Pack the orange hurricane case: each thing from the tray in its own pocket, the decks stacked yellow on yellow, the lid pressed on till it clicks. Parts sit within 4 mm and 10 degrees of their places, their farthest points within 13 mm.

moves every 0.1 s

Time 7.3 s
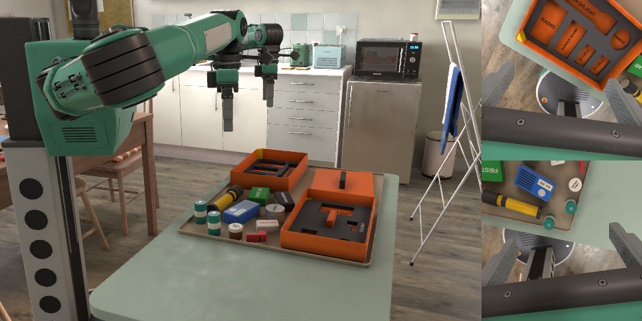C518 R492561492499600500506500400110e457519407 L520568604500600500507500400110e467525679

R499499500 L499499500
B499497495
B497488484
B494475468
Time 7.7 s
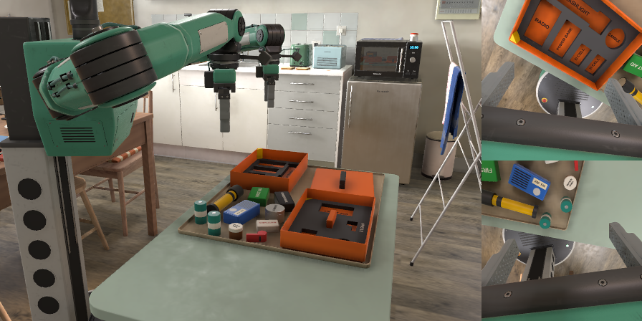C518 R489561487499600499503499400110e454519404 L522568599500600500504500400110e469525675

B491463453
B488454440
B486448432
B485446428
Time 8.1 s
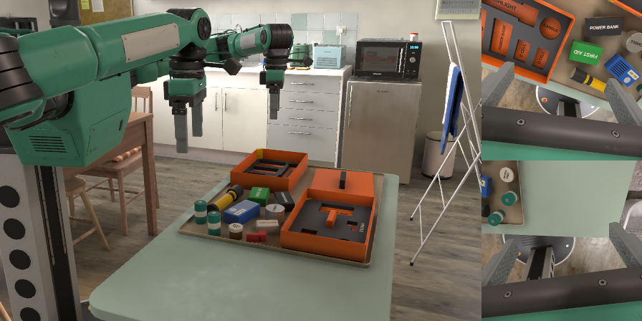C518 R472561447499600500485500401110e424519375 L523568551500600501486501401110e485525641

B485446428
B486450432
B488456441
B491465453
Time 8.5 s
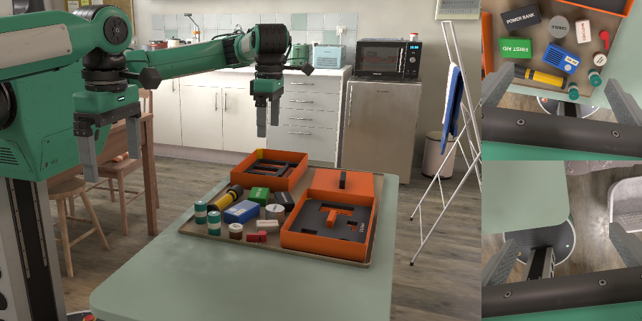C518 R445561411500600500467500406110e385519349 L516568503500600501468501405110e495525597

B494476468
B497488484
hold
R501499504
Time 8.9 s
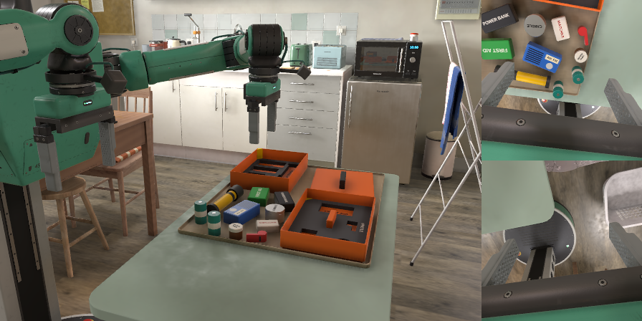C518 R439561404499600500463500407110e372519342 L513568494500600501464501407110e496525584

hold
hold
hold
hold
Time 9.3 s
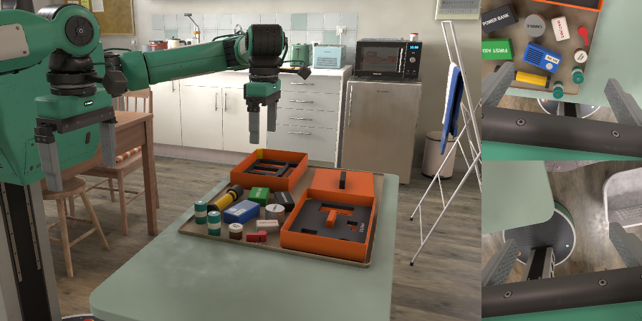C518 R439561404499600500463500407110e372519342 L513568494500600501464501407110e497525584

hold
L495507499500503500500
L490516495500506500500
L484528491500509500500
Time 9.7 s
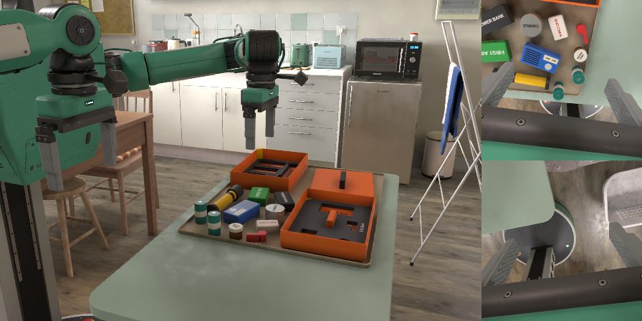C518 R439561404499600500463500407110e372519342 L511572492500600500459501409110e497527583

L480537489500511500500
L478542489499512500500
L478544489499513500460e504520489
Re501500500 L480546490500512500460e503520489
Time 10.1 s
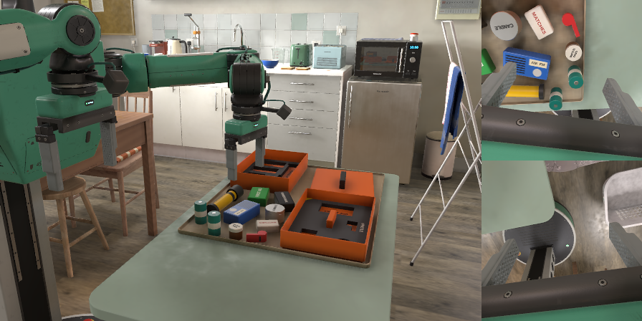C518 R439561404499600500463500407110e372519342 L502590487500600500443500418095e499535580

L483547491500510499460e503521489
L486548493500508500470e502524490
L490543495499506500500
L493536498
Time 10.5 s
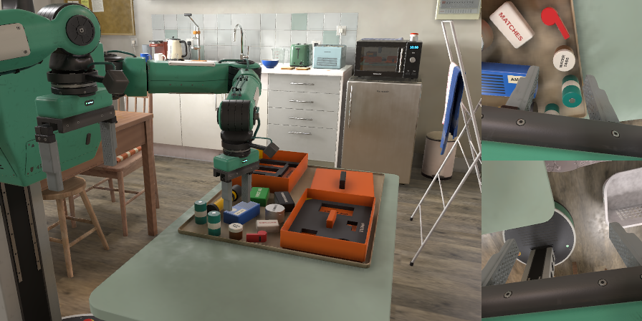C518 R439561404499600500463500407110e372519343 L497610484500600500435500424054e500544576

L496526500
L498513500
hold
hold
hold
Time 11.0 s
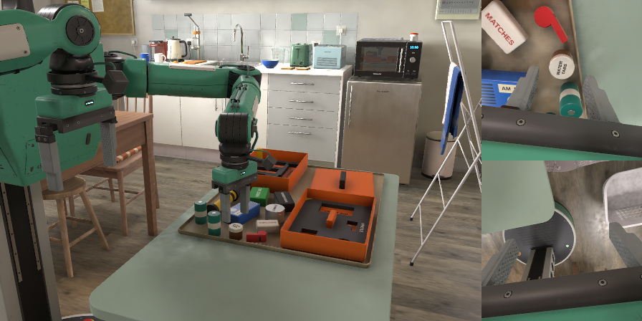C518 R439561404499600500463500407110e372519343 L497615484501600500435500424054e500548575

L500499501500501500500
L500500501
L500507501
L500515500
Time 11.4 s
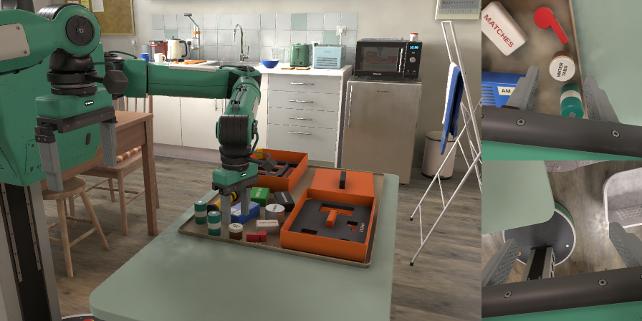C518 R439561404499600500463500407110e372519343 L497616484501600500434500425054e499548575

L500520500
L500520500
L499516501
L499511501
